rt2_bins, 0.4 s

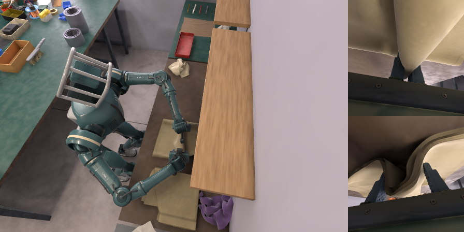R 515 -82 820, -5 62 -79, -100 -9 0, 64. L 502 98 825, -1 53 -85, -100 -1 1, 9. Base. Camera 562 -510 1929, -10 52 -85, 98 19 0

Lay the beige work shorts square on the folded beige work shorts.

0 126 128 128 128 128 128 158 128 128 128 128 128 128 241 128 128 128
